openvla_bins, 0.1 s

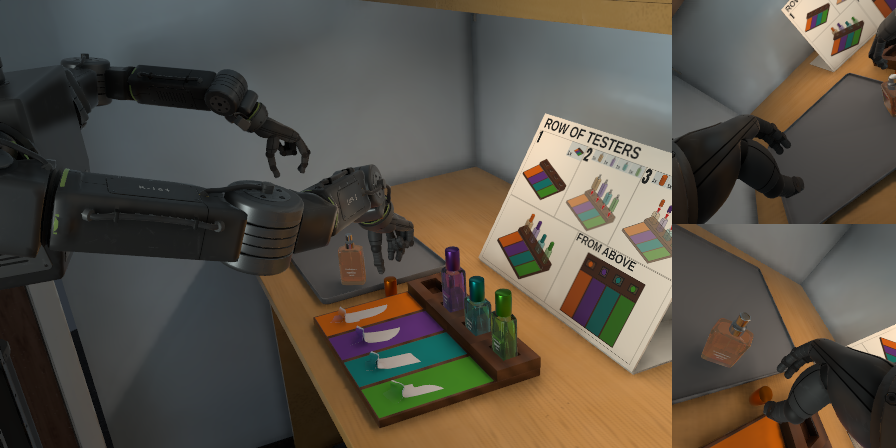R 94 66 1196, 12 92 39, 51 -39 76, 39, tips 13 13 104, 20 65 106, 5 65 105, -8 34 55, -18 33 50. L -97 -112 1378, 11 91 39, -94 23 -26, 39, tips 12 -14 105, 20 -65 105, 5 -65 105, -8 -34 55, -18 -33 50. Base. Camera 604, -12 -91 -39

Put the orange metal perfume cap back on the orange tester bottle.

128 129 128 128 128 128 125 128 128 128 128 128 128 128 128 128 128 128 128 128 128 128 128 128 128 128 128 128 123 128 128 128 128 128 128 128 128 128 128 128 128 128 128 128 128 128 128
